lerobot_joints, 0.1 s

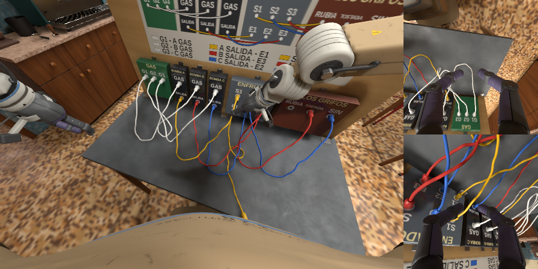R joints 113 28 -113 112 -56 -14 61, 477 -152 185, 47 19 -86, -37 93 0, 26, tips 0 -22 146, 0 21 147. L joints 142 62 -123 130 -78 16 55, 340 363 241, 21 -4 -98, 17 99 -1, 27, tips 0 22 146, 0 -22 146. Torso joints 527. Base. Head 0 54. Camera 93 1 566, 58 0 -81, 0 -100 0
{"right_j1.pos": 112.9, "right_j2.pos": 28.0, "right_j3.pos": -113.3, "right_j4.pos": 112.3, "right_j5.pos": -56.2, "right_j6.pos": -13.9, "right_j7.pos": 60.9, "right_grip.pos": 21, "right_thumb_x.pos": 0.0, "right_thumb_y.pos": -21.7, "right_thumb_z.pos": 145.9, "right_index_x.pos": 0.0, "right_index_y.pos": 21.2, "right_index_z.pos": 146.7, "left_j1.pos": 142.3, "left_j2.pos": 61.7, "left_j3.pos": -123.4, "left_j4.pos": 129.6, "left_j5.pos": -78.2, "left_j6.pos": 15.8, "left_j7.pos": 54.9, "left_grip.pos": 21, "left_thumb_x.pos": 0.0, "left_thumb_y.pos": 21.8, "left_thumb_z.pos": 145.9, "left_index_x.pos": 0.0, "left_index_y.pos": -21.5, "left_index_z.pos": 146.3, "t1.pos": 526.9, "forward.pos": 0.0, "left.pos": 0.0, "turn_left.pos": 0.0, "pan.pos": -0.1, "tilt.pos": 54.1}

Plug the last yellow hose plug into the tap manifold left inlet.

{"right_j1.pos": 112.1, "right_j2.pos": 36.0, "right_j3.pos": -114.3, "right_j4.pos": 117.8, "right_j5.pos": -49.3, "right_j6.pos": -10.5, "right_j7.pos": 41.3, "right_grip.pos": 21, "right_thumb_x.pos": 0.0, "right_thumb_y.pos": -22.3, "right_thumb_z.pos": 145.9, "right_index_x.pos": 0.0, "right_index_y.pos": 21.4, "right_index_z.pos": 145.8, "left_j1.pos": 142.3, "left_j2.pos": 61.6, "left_j3.pos": -123.4, "left_j4.pos": 129.6, "left_j5.pos": -78.2, "left_j6.pos": 15.8, "left_j7.pos": 54.9, "left_grip.pos": 21, "left_thumb_x.pos": 0.0, "left_thumb_y.pos": 22.0, "left_thumb_z.pos": 146.0, "left_index_x.pos": 0.0, "left_index_y.pos": -21.8, "left_index_z.pos": 146.5, "t1.pos": 526.9, "forward.pos": 0.0, "left.pos": 0.0, "turn_left.pos": 0.0, "pan.pos": -0.1, "tilt.pos": 54.0}
